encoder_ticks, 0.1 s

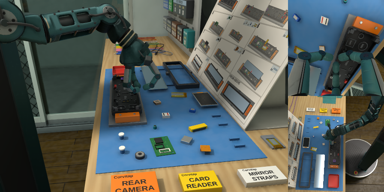R joints -61 -10 104 -33 -60 -129, 283 241 59, 9 6 -99, -95 -31 -10, 16, tips 0 -17 136, 14 8 136, -14 8 137. Torso joints 811. Base. Camera 594 -423 370, -37 83 -41, 92 40 -2
1359,1931,3226,1674,1366,585,16,0,-17,136,14,8,136,-14,8,137,811,0,0,2048

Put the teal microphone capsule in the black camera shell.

1431,1943,3222,1647,1296,666,17,0,-16,136,14,8,136,-14,8,136,811,0,0,2048
